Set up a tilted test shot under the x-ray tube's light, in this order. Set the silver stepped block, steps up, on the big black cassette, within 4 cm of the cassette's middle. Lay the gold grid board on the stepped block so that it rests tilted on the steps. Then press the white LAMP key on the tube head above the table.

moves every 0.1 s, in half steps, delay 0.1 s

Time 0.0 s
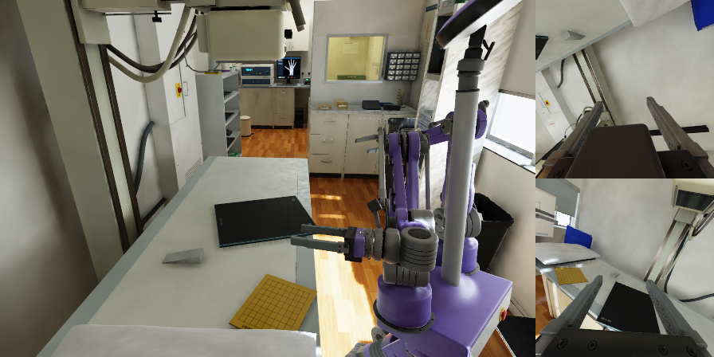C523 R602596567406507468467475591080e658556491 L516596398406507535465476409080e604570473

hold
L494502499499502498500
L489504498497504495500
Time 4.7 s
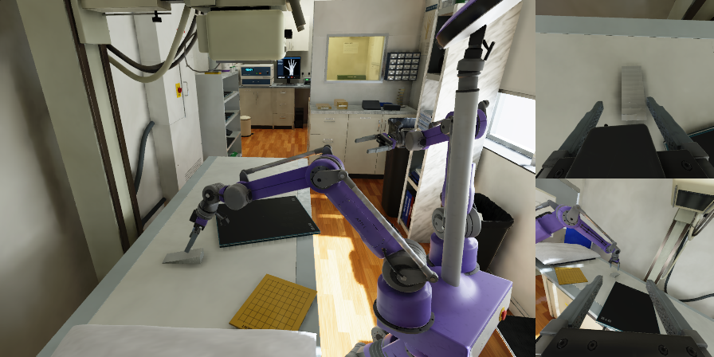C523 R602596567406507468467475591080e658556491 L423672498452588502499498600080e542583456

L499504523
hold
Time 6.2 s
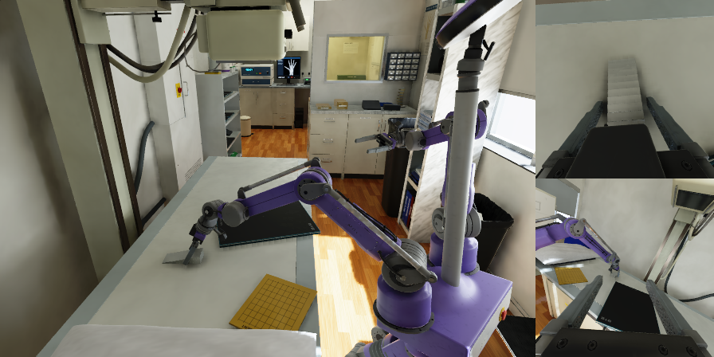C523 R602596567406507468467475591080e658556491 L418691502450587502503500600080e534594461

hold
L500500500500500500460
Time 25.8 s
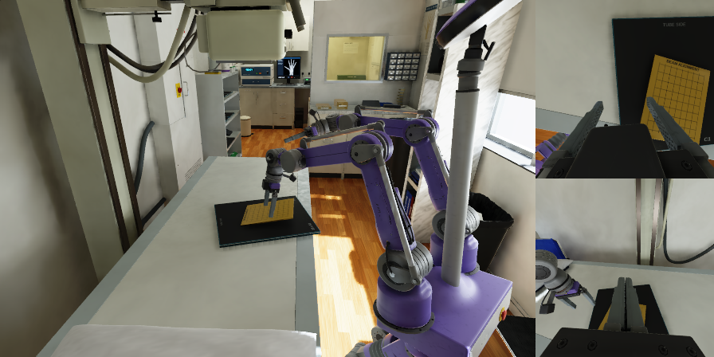C523 R522590590405524482486516598000e641567516 L500658535485599505476492597080e573565456

R527382486506506540500
R528382488507508539500
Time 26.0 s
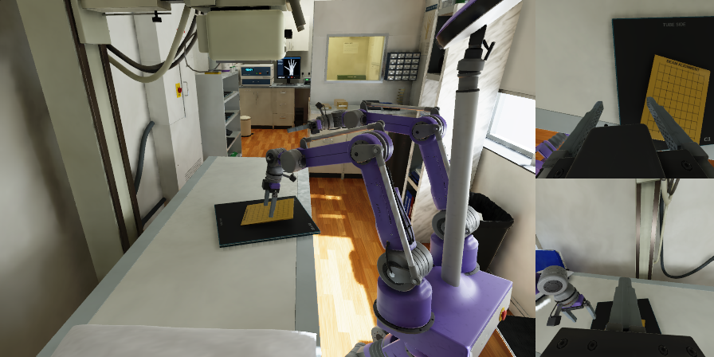C523 R524581589402515484486513598000e642565514 L500657535485599505476492597080e573565456

R530382487506510537500
R530380487506512537500
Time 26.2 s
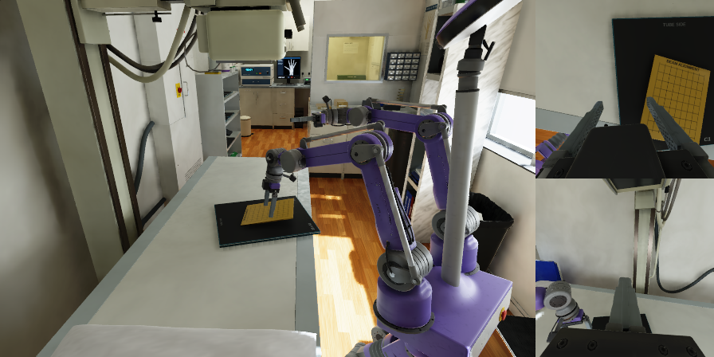C523 R527568588401501488488508599000e646563510 L500658535485599505476492597080e573565456

R530382487506516537500
R531382488507518534500
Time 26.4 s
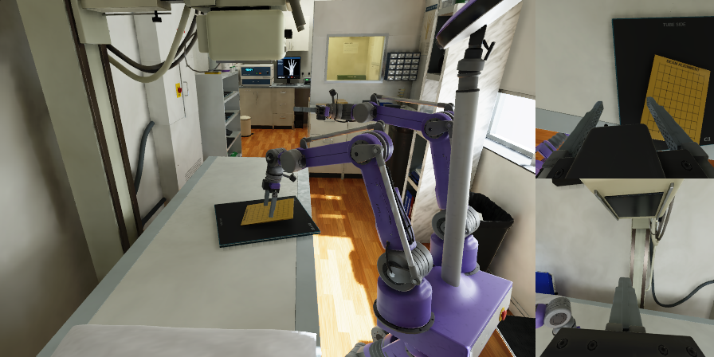C523 R530555587401488492492505600000e649561506 L500658535485599505476492597080e573565456

R531382488506520533500
R531382488506522533500
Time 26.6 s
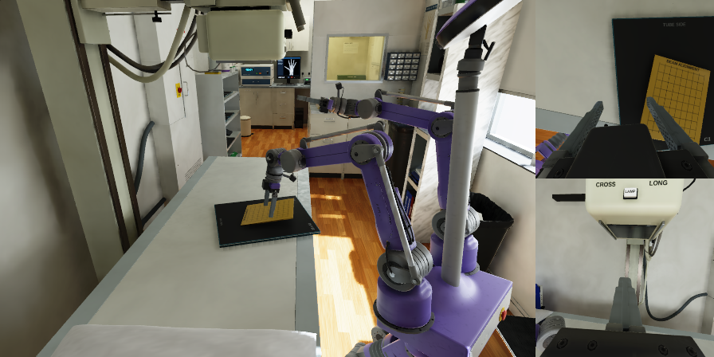C523 R534543585403477499498502600000e652559501 L500658535485599505476492597080e573565456

R531384488506524533500
R528386491503524529500
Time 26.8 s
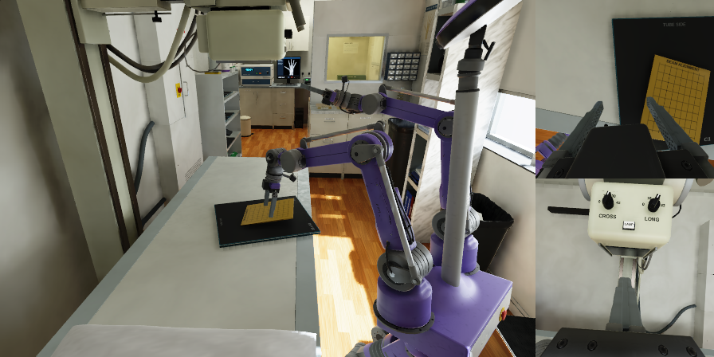C523 R537530584406466506507500600000e654558496 L500657535485599505476492597080e573565456

R517392493503520525500
R502402496503516518500
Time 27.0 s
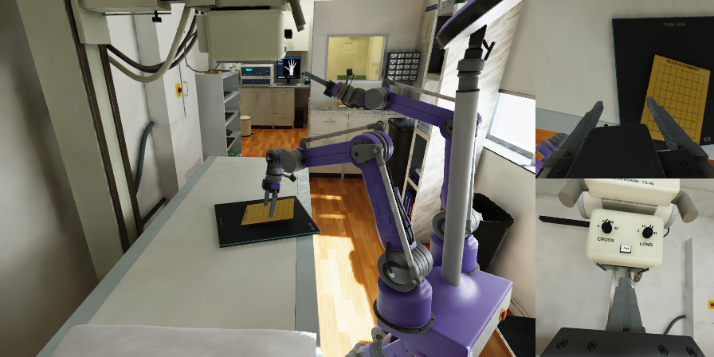C523 R540518583411457513515500599000e657557493 L500657535485599505476492597080e573565456

R486418500501510512500
R474436501500506507500
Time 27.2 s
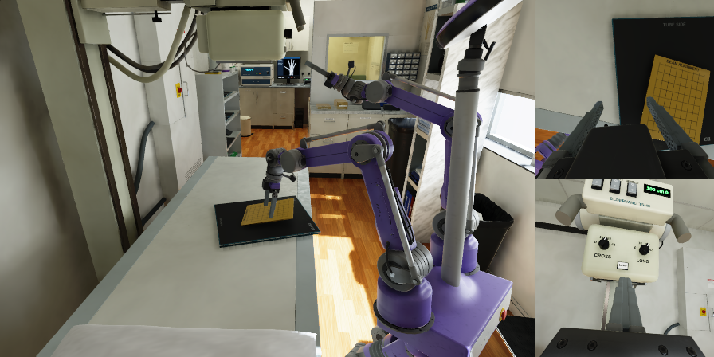C523 R540508583414452518520500598000e657557493 L500657535485599505476492597080e573565456

R474456501
R481472501
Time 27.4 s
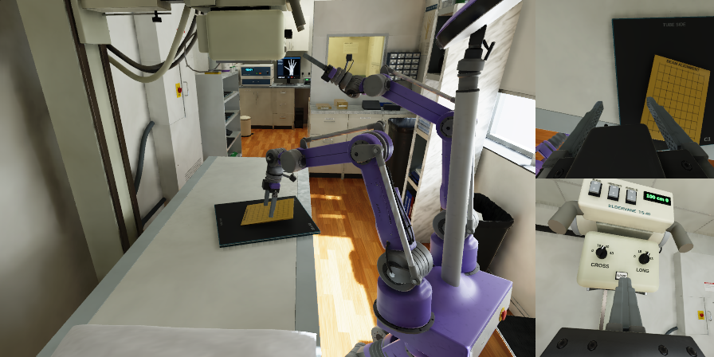C523 R537502583415450519522500598000e655557495 L500658535485599505476492597080e573565456

hold
R497496499
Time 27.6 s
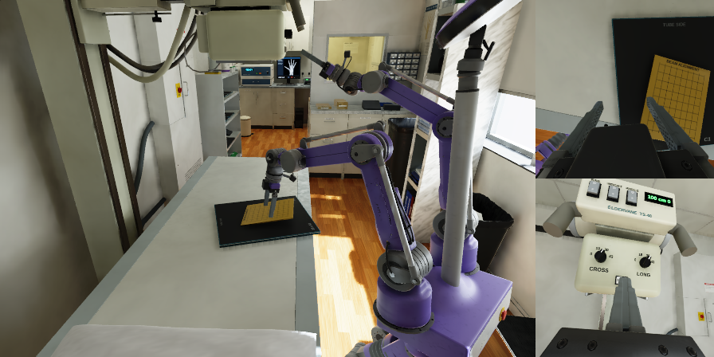C523 R536500583416450519522500598000e653558497 L500658535485599505476492597080e573565456

R500500500
hold
R498500501
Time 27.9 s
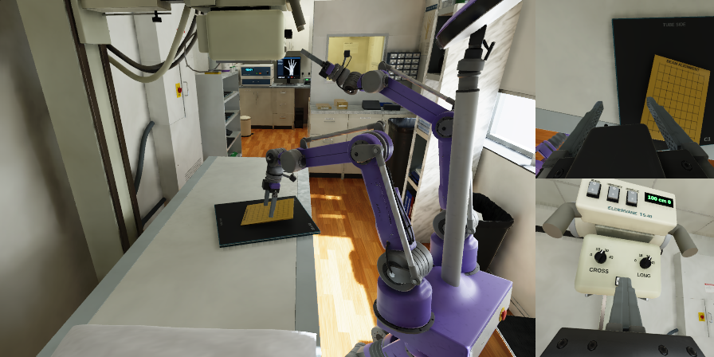C523 R535500583416450519522500598000e652558497 L500657535485599505476492597080e573565456

R490498502
R479494505
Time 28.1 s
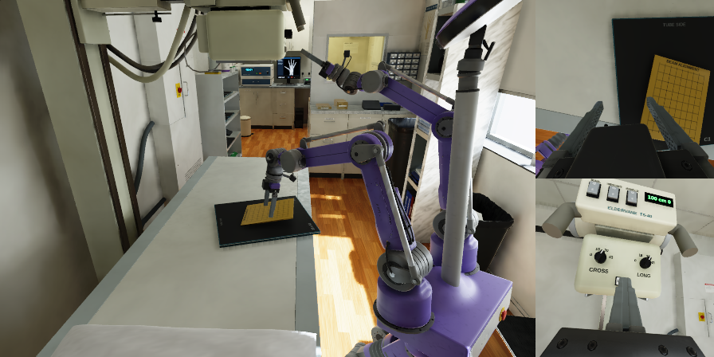C523 R535500583416450519522500598000e652558497 L500657535485599505476492597080e573565456

R464490508
R454488508
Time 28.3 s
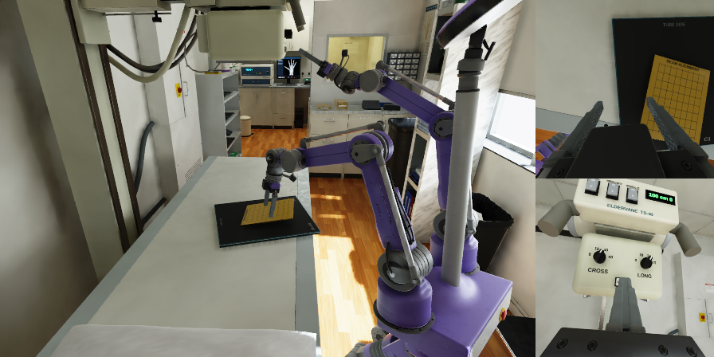C523 R531498584416450519522500598000e649559501 L500657535485599505476492597080e573565456

R454490508
R463492506
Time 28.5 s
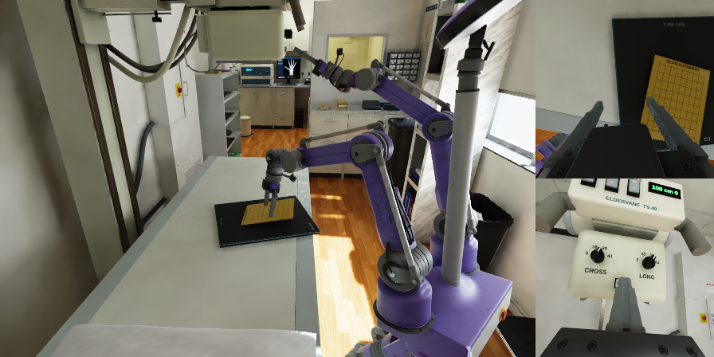C523 R527497585416450519522500598000e647560503 L500657535485599505476492597080e573565456

R473496504
R480500502
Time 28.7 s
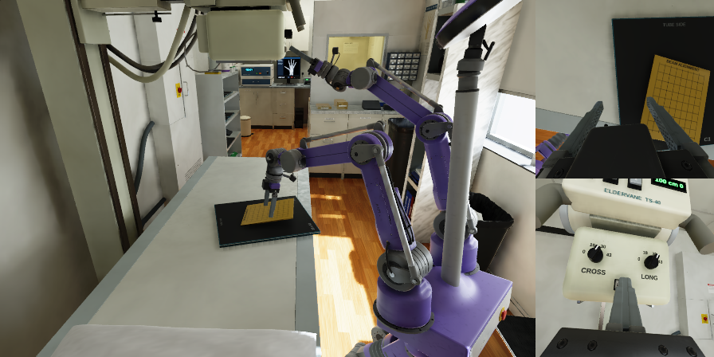C523 R524497585416450519522500598000e643562506 L500658535485599505476492597080e573565456

R484500501
R488500501
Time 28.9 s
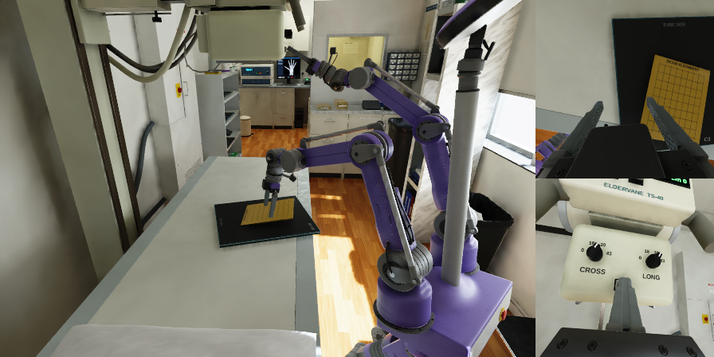C523 R522497586416450519522500598000e641563507 L500657535485599505476492597080e573565456

R491500501
hold
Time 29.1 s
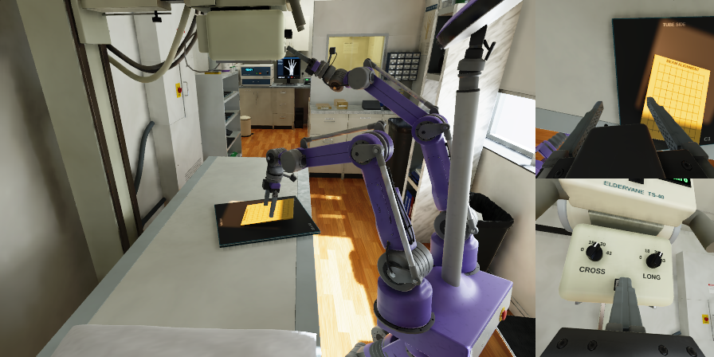C523 R522497586416450519522500598000e641564508 L500657535485599505476492597080e573565456

hold
R502500499
R515502497
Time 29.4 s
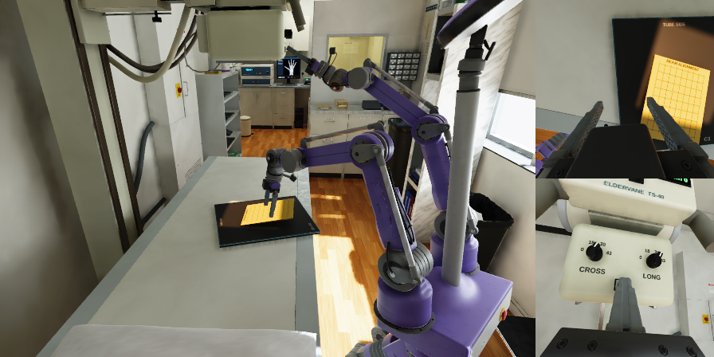C523 R522497586416450519522500598000e641564508 L500657535485599505476492597080e573565456

R535508495
R558514492500500500540
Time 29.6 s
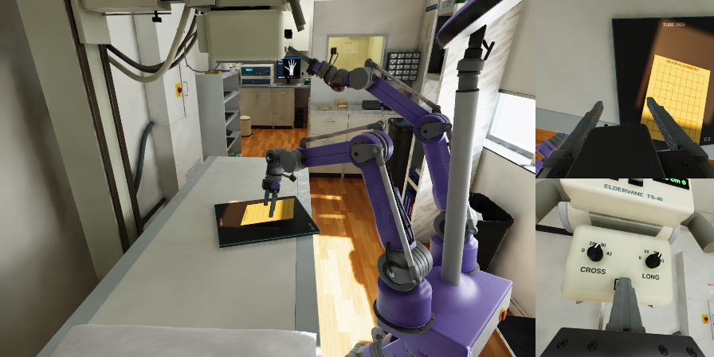C523 R524497585416450519522500598000e642563507 L500658535485599505476492597080e573565456

R574528490500500500540
R577540488500500500540
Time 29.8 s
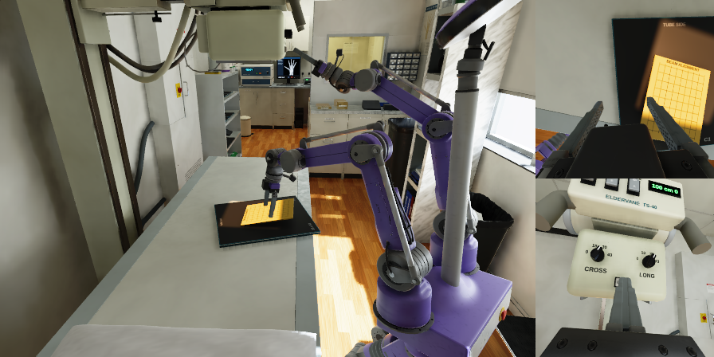C523 R530499584416450519522500598005e647560502 L500658535485599505476492597080e573565456

R572546489502500499540
R565544489502500499540
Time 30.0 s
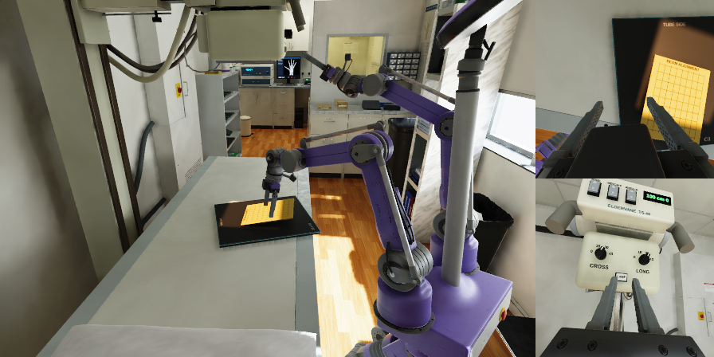C523 R539504583416450519522500598033e654558496 L500657535485599505476492597080e573565456

R550536492499500498539
R534524493
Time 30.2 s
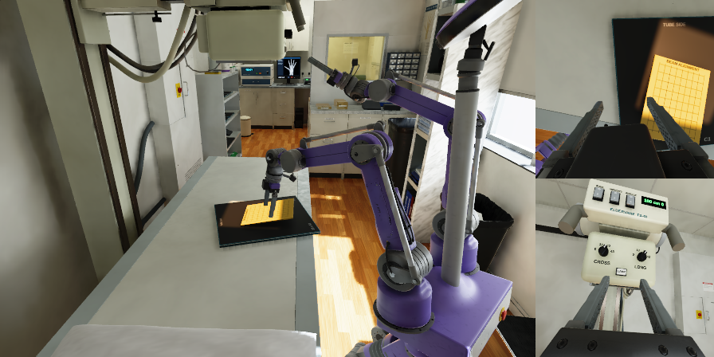C523 R545508582416450519522499598062e658556490 L500658535485599505476492597080e573565456

R515510497
hold
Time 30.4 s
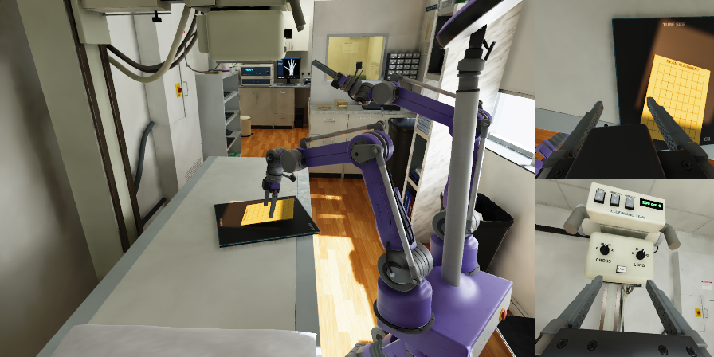C523 R548510581415450519522500598080e661556487 L500657535485599505476492597080e573565456

R498500501
hold
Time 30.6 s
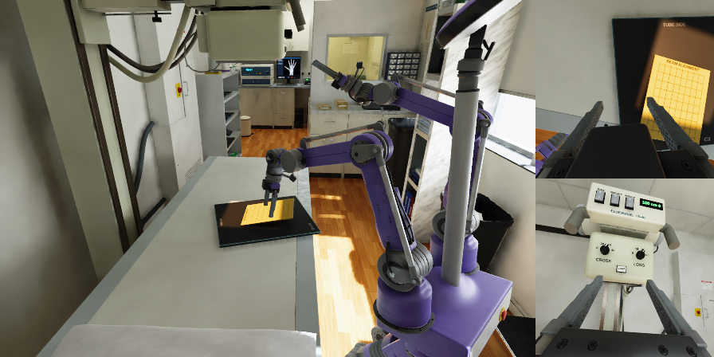C523 R548510581415450519522500598080e661556487 L500657535485599505476492597080e573565456

hold
hold
